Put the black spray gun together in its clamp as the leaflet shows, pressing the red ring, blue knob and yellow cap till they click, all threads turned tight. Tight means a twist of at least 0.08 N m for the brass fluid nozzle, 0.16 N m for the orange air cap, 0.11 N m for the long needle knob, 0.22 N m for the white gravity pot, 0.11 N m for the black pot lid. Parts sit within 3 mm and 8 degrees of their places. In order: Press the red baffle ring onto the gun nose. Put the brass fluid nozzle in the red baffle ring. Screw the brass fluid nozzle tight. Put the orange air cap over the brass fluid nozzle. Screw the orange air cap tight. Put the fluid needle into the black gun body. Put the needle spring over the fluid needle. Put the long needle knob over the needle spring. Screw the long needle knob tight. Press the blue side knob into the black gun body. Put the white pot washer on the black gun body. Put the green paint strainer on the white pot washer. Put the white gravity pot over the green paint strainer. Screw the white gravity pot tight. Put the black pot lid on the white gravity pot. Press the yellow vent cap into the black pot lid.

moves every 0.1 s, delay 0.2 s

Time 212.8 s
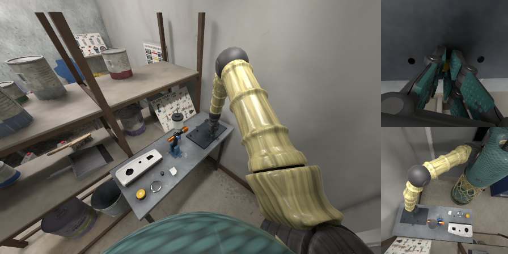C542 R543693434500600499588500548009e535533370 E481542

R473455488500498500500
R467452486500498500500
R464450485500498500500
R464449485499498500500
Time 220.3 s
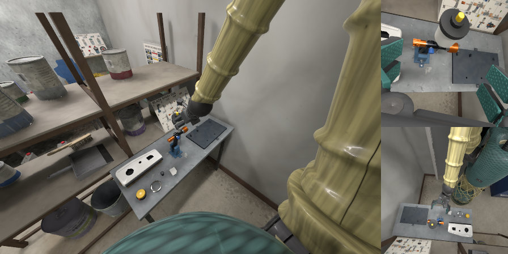C542 R492604377473577558582487556112e542455295 E481542

hold
R500500499
hold
hold
hold
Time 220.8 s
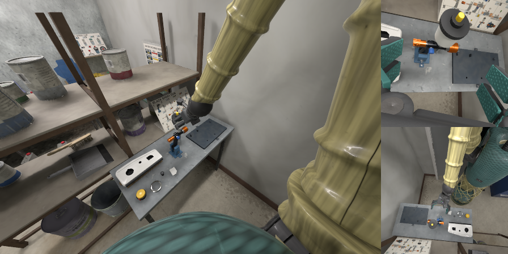C542 R492604377473577558582487556112e542455295 E481542

hold
hold
hold
hold
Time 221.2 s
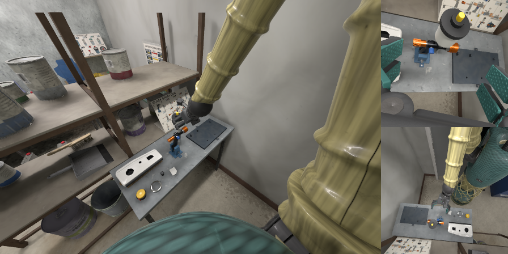C542 R492604377473577558582487556112e542455295 E481542

hold
hold
hold
hold
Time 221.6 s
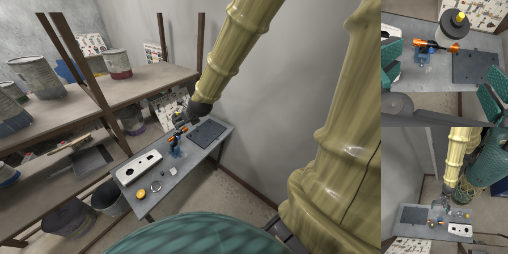C542 R492604377473577558582487556112e542455295 E481542

done
